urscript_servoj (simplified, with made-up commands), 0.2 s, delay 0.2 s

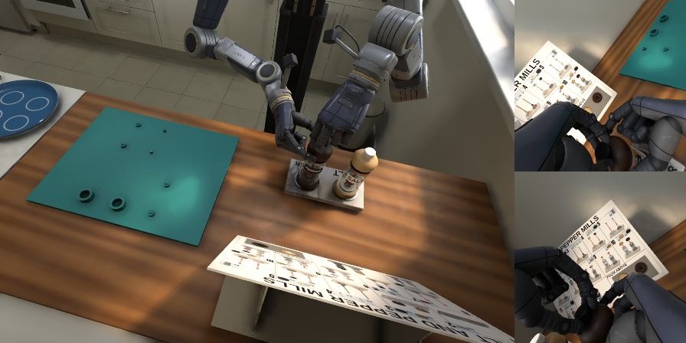R joints 31 22 -86 93 -40 -28 146, 502 122 1003, 34 92 -21, 94 -35 0, 33, tips 15 14 124, 15 80 125, 6 45 62, -10 43 55, -22 42 51. L joints 34 43 -51 106 35 -92 9, 503 127 1032, 0 1 -100, -90 43 1, 18, tips 15 -29 124, 24 -61 125, 6 -63 125, -10 -40 61, -21 -40 55. Torso joints 651. Base. Camera 928 48 1463, -57 -8 -82, -24 97 7
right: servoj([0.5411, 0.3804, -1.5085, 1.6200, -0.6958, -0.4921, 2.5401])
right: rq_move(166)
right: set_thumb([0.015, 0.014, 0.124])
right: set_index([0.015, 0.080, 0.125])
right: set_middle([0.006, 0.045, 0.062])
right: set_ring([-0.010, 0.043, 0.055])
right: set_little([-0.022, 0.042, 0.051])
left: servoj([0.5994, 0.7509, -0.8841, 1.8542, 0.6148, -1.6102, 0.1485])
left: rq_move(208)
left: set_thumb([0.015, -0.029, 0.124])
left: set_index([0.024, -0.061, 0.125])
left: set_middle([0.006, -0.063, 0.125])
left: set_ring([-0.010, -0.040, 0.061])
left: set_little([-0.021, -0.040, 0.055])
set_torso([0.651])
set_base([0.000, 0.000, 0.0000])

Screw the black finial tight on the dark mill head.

right: servoj([0.5397, 0.3782, -1.5060, 1.6156, -0.7006, -0.4881, 2.5432])
right: rq_move(206)
right: set_thumb([0.016, 0.044, 0.117])
right: set_index([0.018, 0.050, 0.119])
right: set_middle([0.007, 0.044, 0.063])
left: servoj([0.6076, 0.9241, -0.8401, 1.5032, 1.2490, -1.6466, -0.7746])
left: rq_move(248)
left: set_thumb([0.016, -0.036, 0.123])
left: set_index([0.023, -0.057, 0.124])
left: set_middle([0.006, -0.058, 0.123])
left: set_ring([-0.010, -0.041, 0.057])
left: set_little([-0.021, -0.040, 0.052])
set_torso([0.652])
set_base([0.000, 0.000, 0.0001])
